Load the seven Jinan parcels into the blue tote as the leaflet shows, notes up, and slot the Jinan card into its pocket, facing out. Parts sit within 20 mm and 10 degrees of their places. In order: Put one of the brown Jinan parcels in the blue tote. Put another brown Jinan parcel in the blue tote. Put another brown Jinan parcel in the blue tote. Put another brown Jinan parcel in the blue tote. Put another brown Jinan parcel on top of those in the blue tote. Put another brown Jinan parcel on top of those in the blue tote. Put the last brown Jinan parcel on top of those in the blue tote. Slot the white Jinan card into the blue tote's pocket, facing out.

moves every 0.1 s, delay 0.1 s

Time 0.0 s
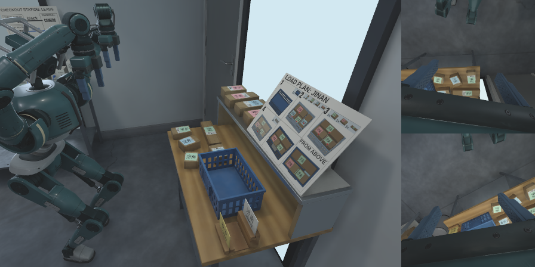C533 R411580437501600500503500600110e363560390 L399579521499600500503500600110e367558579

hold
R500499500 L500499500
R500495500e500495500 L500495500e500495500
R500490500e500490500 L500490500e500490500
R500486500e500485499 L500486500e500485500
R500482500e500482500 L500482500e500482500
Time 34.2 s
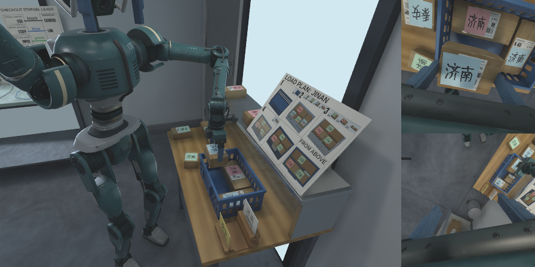C533 R463518373500600499551500586110e398498355 L518651443500600500525500403103e523568513

L501512501
L502526501
L501536501
L501540501
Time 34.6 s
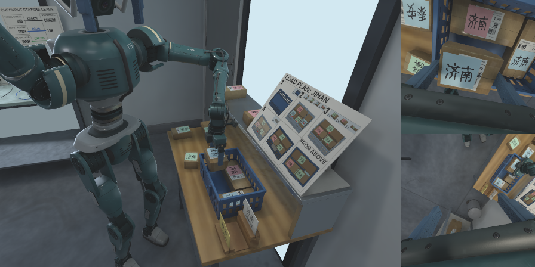C533 R463519373500600499551500586110e398498355 L518661444499600500526500403103e522573511

L500542501500500499500e496518488
L500539500
L501531500
L501524501
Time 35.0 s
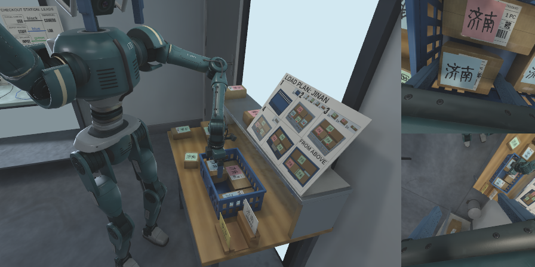C533 R463519373500600499551500586110e398498355 L518678444500600500526500403103e520582507

L501518500
L499514500
L500507500
L500502500
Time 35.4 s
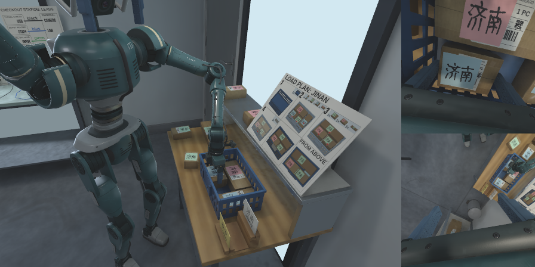C533 R463519373500600499551500586110e398498355 L518684444500600500526500403103e519585505

hold
hold
L500501500500500500514
hold
hold
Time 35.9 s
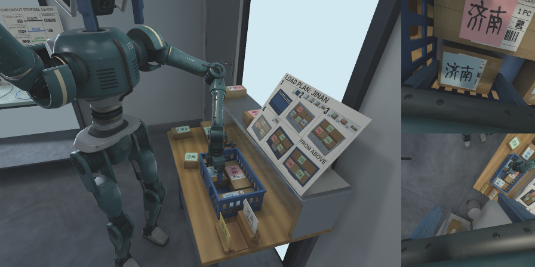C533 R463519373500600499551500586110e398498355 L518684444500600500526500403110e519585505

hold
L500497500504500501500
L500494500510500502500
L501491499514500503500
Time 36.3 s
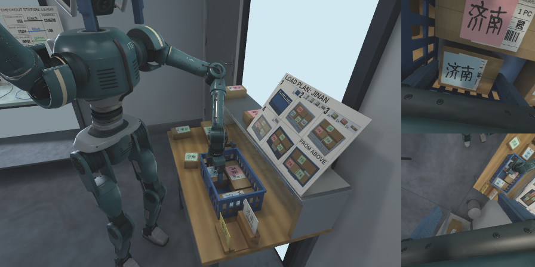C533 R463518373500600499551500586110e398498355 L518683444498600507526507404110e519585502

L501491499516500504500
L501491499516500504500
L500492499515500504500
L499494502512500503500
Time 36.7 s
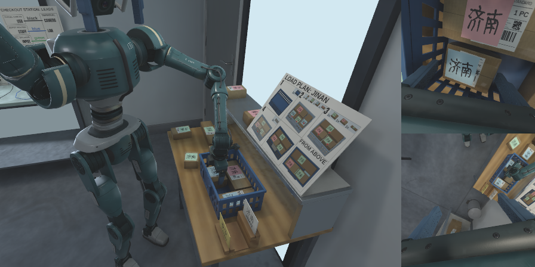C533 R463519373500600499551500586110e398498355 L519680443492595530524531408110e518585489

L498496506507500502500
L498499508503500501490
L499501506
L499503504500500500483
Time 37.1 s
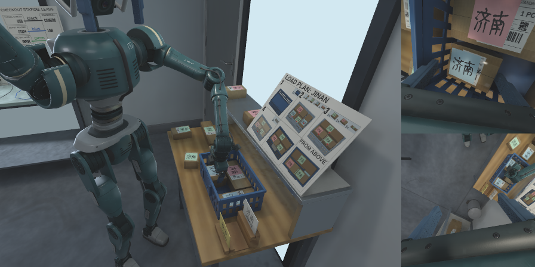C533 R463518373500600499551500586110e398498355 L518679446490593536523538410101e517585488

L499502504
L499501503
hold
hold
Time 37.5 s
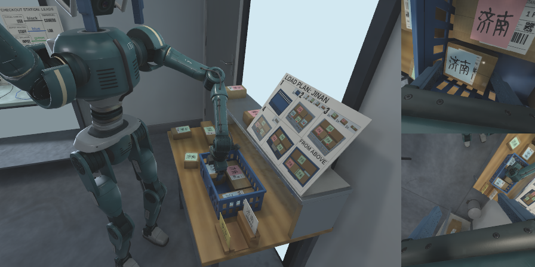C533 R463519373500600499551500586110e398498355 L518679447490593536523537410093e517585489

L501488496
L501474492499498499500e507483501
L497462497492488497500e513474524
L490458508486478495497
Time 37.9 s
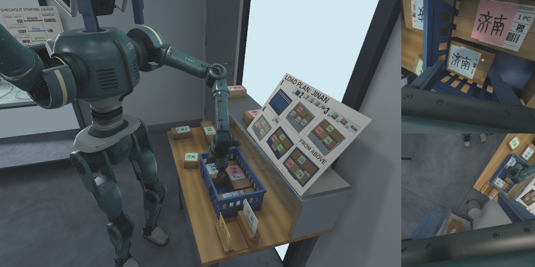C533 R463519372500600499551500586110e398498355 L517669445490595531531532411093e521579493

L483465521483472492507
L476476531483469490500
L471485536487467490500
L468494538491466492500
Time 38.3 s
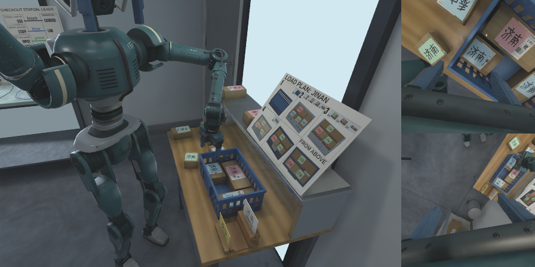C533 R463519373500600499551500586110e398498355 L508657457497600505571505430090e521572523

L465505539496464496500
L464515538499464499503
L470529531500466500500
L478539522500470500495e490520507
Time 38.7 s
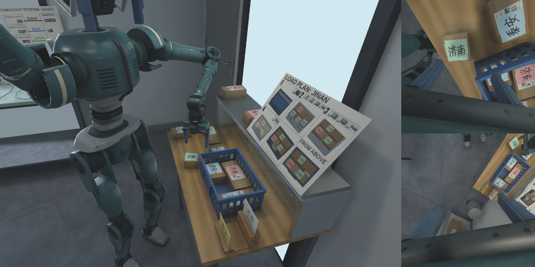C533 R463518373500600499551500586110e398498355 L494663473500600500597500476093e514576538

L488538513500478500500
L495530505500486500500
L498517501500493500500
hold
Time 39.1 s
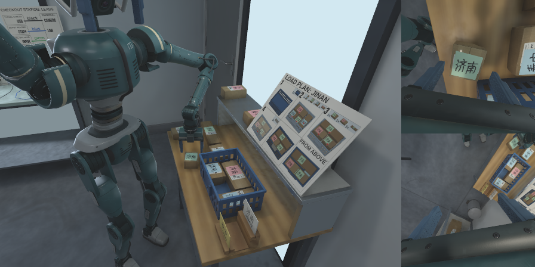C533 R463519373500600499551500586110e398498355 L490676476500600500600500500088e512583537

hold
hold
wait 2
L499508500
L498517500500499500500
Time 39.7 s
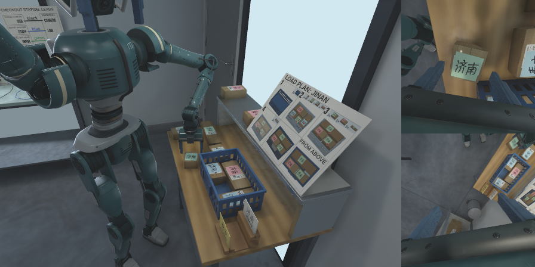C533 R463518373500600499551500586110e398498355 L490677476500600500600500500088e512584537

L498520500
L500517500
L500510500
hold
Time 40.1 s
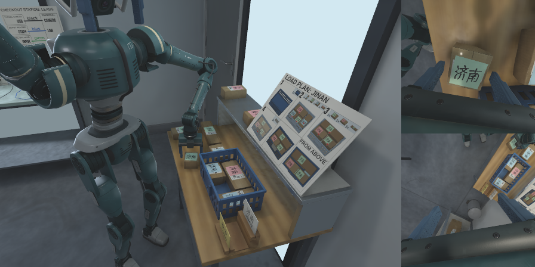C533 R463519373500600499551500586110e398498355 L490684476500600501600500501088e511588535

hold
L500500500500500500470
hold
hold
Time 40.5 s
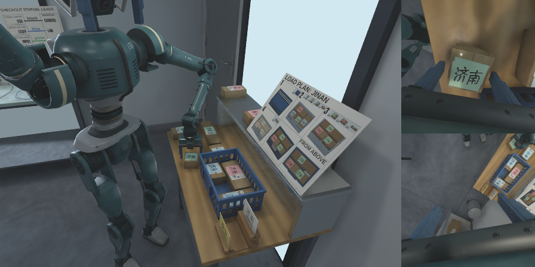C533 R463519373500600499551500586110e398498355 L490685476500600500600500501077e511588535

hold
hold
hold
L500486500
L500470499500501500500
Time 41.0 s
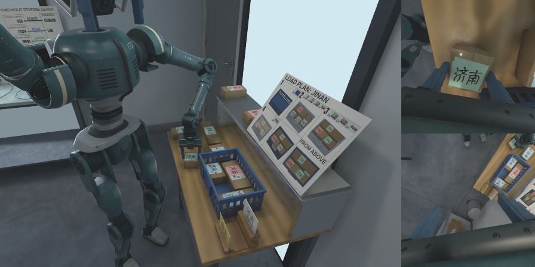C533 R463519373500600499551500586110e398498355 L490684476500600501600500501071e511587536

L499455498500505500500e505477510
L498447496500511500500e506473509
L496445487500519501500e508476499
L495447475500526501500e513481484
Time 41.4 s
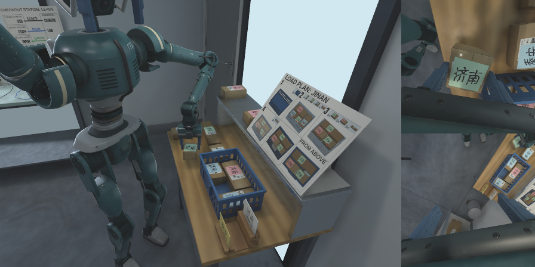C533 R463518373500600499551500586110e398498355 L489664475500600500599500488071e513576539

L503459462501530500500e519486466
L514472451501532500500
L525484447500533500500
L533492449500533500500
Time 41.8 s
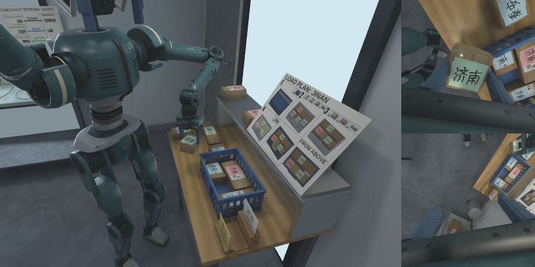C533 R463519373500600499551500586110e398498355 L493648457500600500583500445071e521571521

L539497452500533500500
L542499454499532500500
L544501458499529500500e503494467
L543503463500525499500
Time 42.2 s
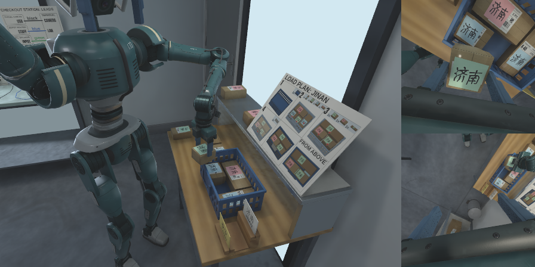C533 R463519373500600499551500586110e398498355 L509647436499600500548500412071e524568505

L536505472500518499500
L526507481499511499500
L514505491499505499500
L505502497
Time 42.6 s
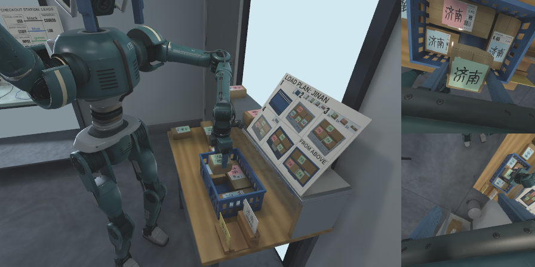C533 R463518373500600499551500586110e398498355 L523650425500600500526500403071e523570496

L500500500500500500500
hold
L500502501
L500512500
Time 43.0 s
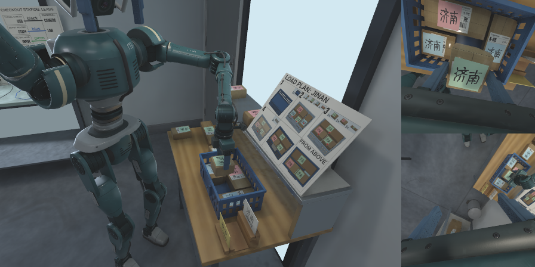C533 R463519373500600499551500586110e398498355 L523650425500600500525500403071e523570496

L499523500
L499534501
L500541501e494519490
L500543500
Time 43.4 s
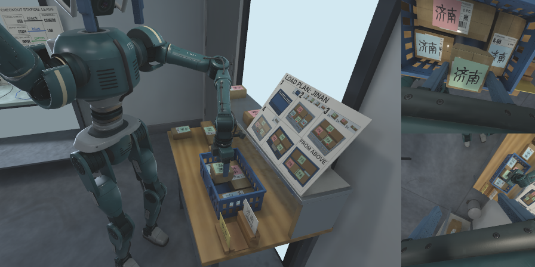C533 R463518373500600499551500586110e398498355 L523664425499600500526500403071e521577493

L500540500500500499500
L500533500
L501524500
L500513500
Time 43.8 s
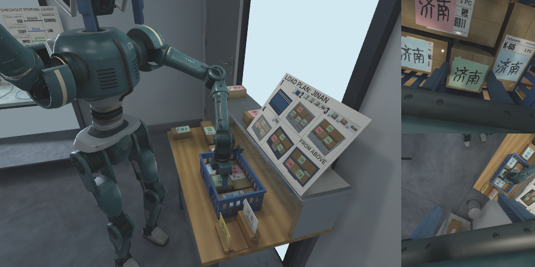C533 R463519373500600499551500586110e398498355 L523679425500600500526500403071e518585489

hold
hold
hold
L501500501
L500502501
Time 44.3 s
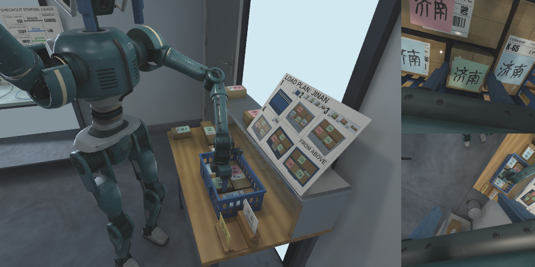C533 R463519373500600499551500586110e398498355 L523680425500600500526500403071e517586489

L500504500
L500505499
L500504500
L500504500
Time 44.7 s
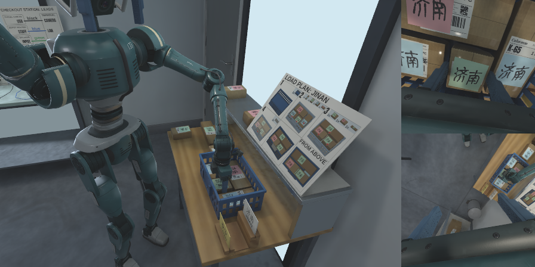C533 R463519373500600499551500586110e398498355 L523682425500600500526500403071e517587489

L500504500
L500504500
L500504500
L500504500
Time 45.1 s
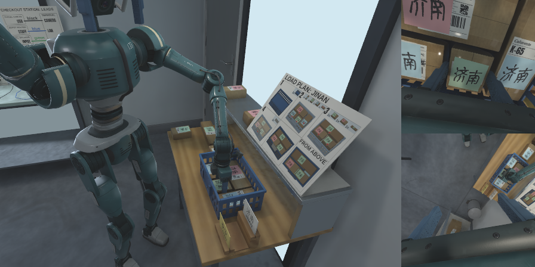C533 R463519373500600499551500586110e398498355 L523684425500600500526500403071e516588488

L500500500
hold
hold
hold
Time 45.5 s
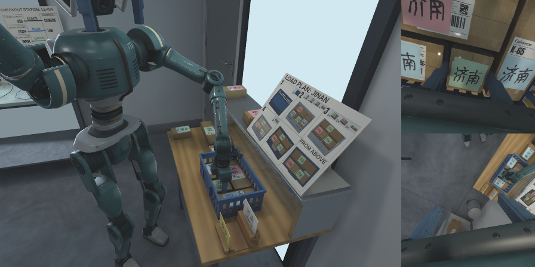C533 R463519373500600499551500586110e398498355 L523684425500600500526500403071e516588488

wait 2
L500500500500500500514
L499500500
hold
L499495500500499500497
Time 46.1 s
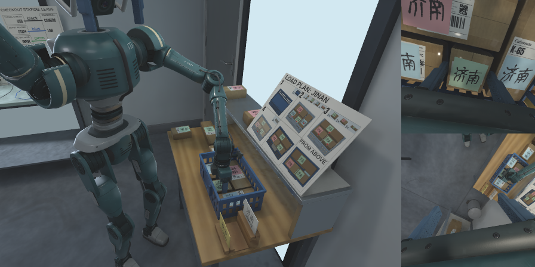C533 R463519373500600499551500586110e398498355 L523684425500600500525500403076e516588488

L499489500
L500488499
L501494499500500500500
L500499500
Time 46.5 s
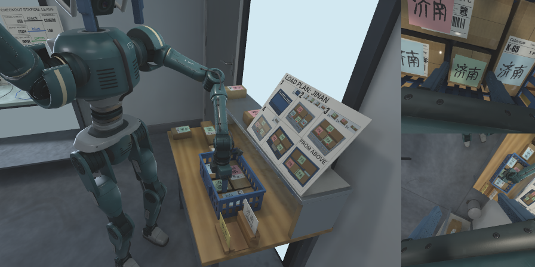C533 R463518373500600499551500586110e398498355 L523680425500600500526500403073e517586489

hold
hold
hold
L500487502
L500474507500499500505
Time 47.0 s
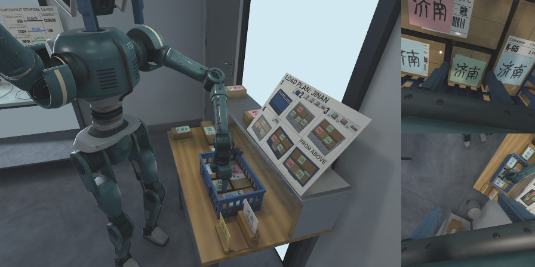C533 R463519373500600499551500586110e398498355 L523678425500600500526500403073e518585490

L499465519500497500500
L497464534500493501500
L497469546500485501500
L496476553500476500504e502481555
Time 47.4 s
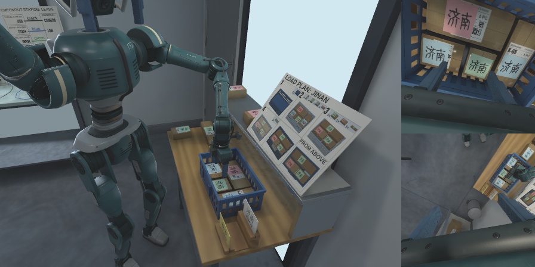C533 R463519373500600499551500586110e398498355 L522663439500600500537500407078e522576507

L496484557500470500500e496485556
L496490559500468501503e490488557
L496496560500467501500
L496501560500465501503
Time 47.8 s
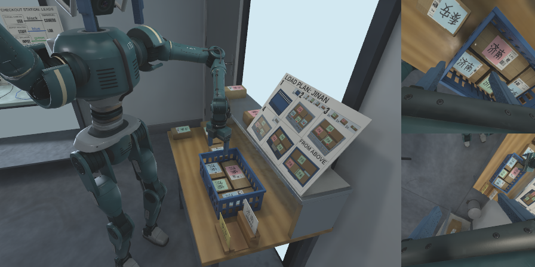C533 R463519373500600499551500586110e398498355 L521658464500600500576500435085e518571532

L495505560500465500500
L496507560500465500500
L496510559500467500500
L497513558500468500500
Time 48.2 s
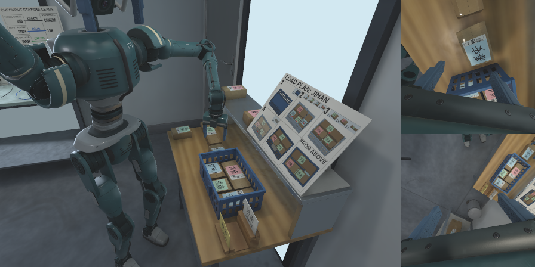C533 R463519373500600499551500586110e398498355 L520661490500600500598499482088e505567554

L496516558500470501500
L497517558500475501500
L497518557501484500500
L497520556501492500500
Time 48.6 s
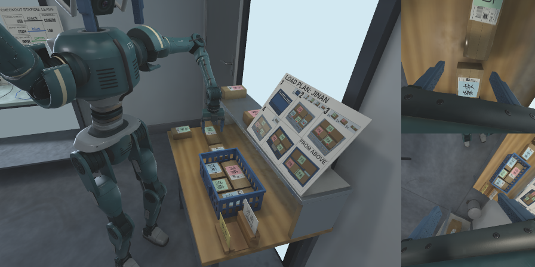C533 R463518373500600499551500586110e398498355 L518668515500600500598500519088e494563565

L497521554
L497521550
L498518541
L499513530
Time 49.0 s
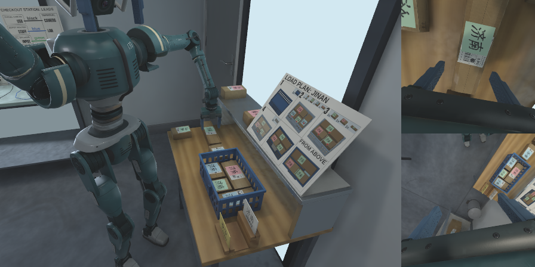C533 R463518373500600499551500586110e398498355 L517677537499600500598501521088e489560569

L500507516
hold
hold
hold
hold
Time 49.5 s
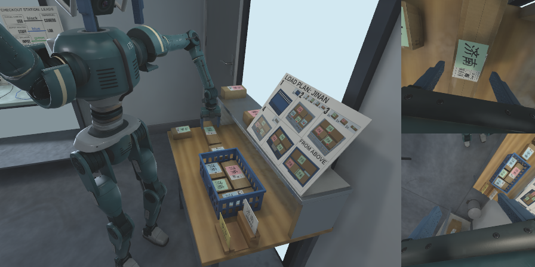C533 R463519373500600499551500586110e398498355 L517679541500600500598500521088e489560569

L501510499
L502519498500500499500
L502522499
L501520500
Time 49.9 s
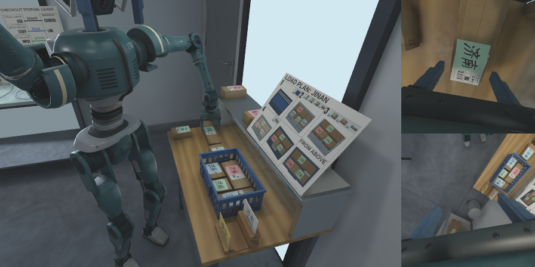C533 R463519373500600499551500586110e398498355 L518686540500600500598500521088e492564566

L500512500
hold
hold
L500500500500500500470
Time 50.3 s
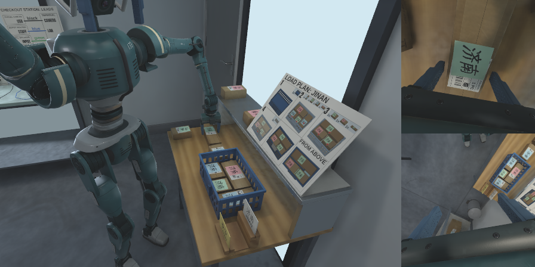C533 R463519373500600499551500586110e398498355 L517689540500600500598500521088e494566565

L500500500
hold
hold
hold
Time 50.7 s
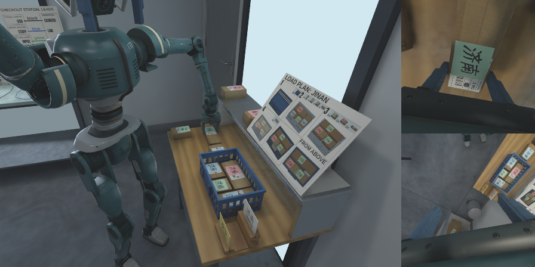C533 R463519373500600499551500586110e398498355 L517689540500600500598500521072e494567565

hold
L499486499
L499471497
L498460488500499500500
L497455476
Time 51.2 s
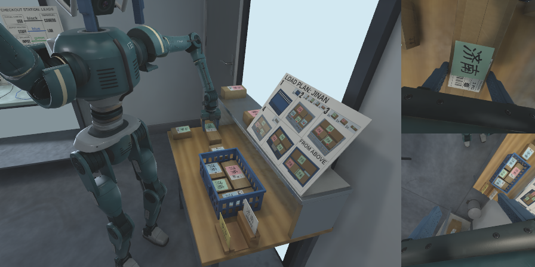C533 R463518373500600499551500586110e398498355 L517678538500600500598500521072e489560569

L498456464
L498461455499499501500
L500468449
L502473446500499500500
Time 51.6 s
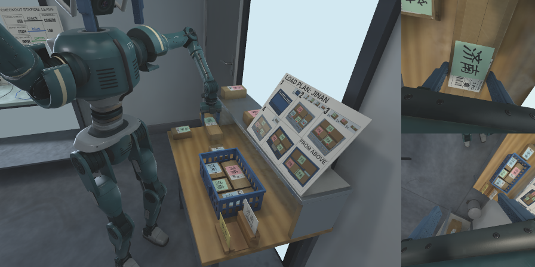C533 R463518373500600499551500586110e398498355 L516660520500600500597500522072e487558570

L505477444
L507481443499499500500e531514476
L508484442499499500500e535511469
L511486442
